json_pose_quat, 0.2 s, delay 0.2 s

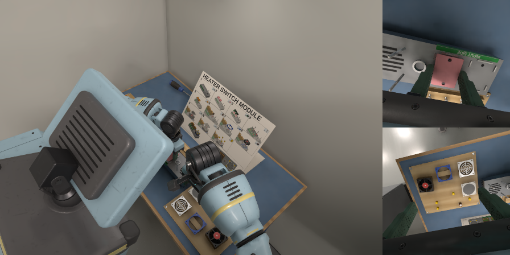R 407 -145 238, 0 0 -100, 0 100 0, 110. L 506 134 55, -2 4 -100, 0 100 4, 45. Base. Camera 146 -379 973, 44 48 -76, 77 -64 4
{"right": {"position": [0.407, -0.145, 0.238], "rotation": [0.000, 0.000, -1.000, 0.000], "gripper": 0.110}, "left": {"position": [0.506, 0.134, 0.055], "rotation": [0.012, -0.002, -1.000, -0.018], "gripper": 0.045}, "base": [0.000, 0.000, 0.000]}

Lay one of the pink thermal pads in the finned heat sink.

{"right": {"position": [0.407, -0.146, 0.238]}, "left": {"position": [0.506, 0.134, 0.048], "rotation": [0.023, -0.002, -0.999, -0.033], "gripper": 0.043}}
